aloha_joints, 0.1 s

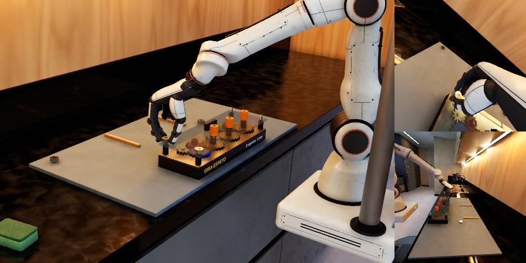R joints -25 -2 123 -41 33 40, 555 189 113, 0 -1 -100, 100 1 0, 20, tips 21 46 176, 33 87 178, 9 87 177, -14 57 93, -30 55 84. Torso joints 526. Base. Camera -362 1471 736, 50 -79 -36, -83 -55 5
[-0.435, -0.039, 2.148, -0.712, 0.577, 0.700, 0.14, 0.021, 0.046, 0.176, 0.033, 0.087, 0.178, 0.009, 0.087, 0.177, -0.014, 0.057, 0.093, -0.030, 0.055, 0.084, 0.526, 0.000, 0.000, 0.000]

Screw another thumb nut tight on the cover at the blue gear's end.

[-0.433, -0.041, 2.151, -0.711, 0.570, 0.710, 0.01, 0.023, 0.060, 0.172, 0.033, 0.081, 0.176, 0.008, 0.081, 0.175, -0.014, 0.057, 0.089, -0.030, 0.056, 0.081, 0.526, 0.000, 0.000, 0.000]
